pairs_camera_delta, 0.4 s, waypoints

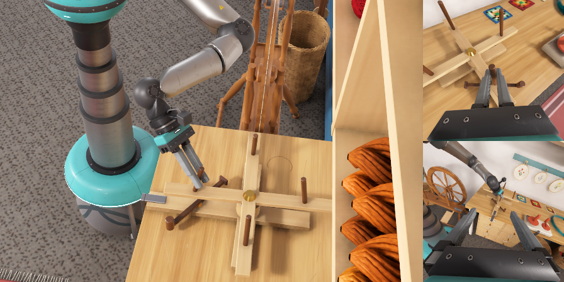R -459 -136 1103, 91 25 32, 9 64 -77, 80. L -25 89 1233, 49 85 21, -63 51 -58, 12. Camera 1905, 2 -65 -76

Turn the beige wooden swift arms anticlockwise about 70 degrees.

R: position x=+0 y=+0 z=+0 | L: position x=+0 y=-1 z=-1 rotation rx=+0.9 ry=+0.8 rz=+0.4 grip=+17
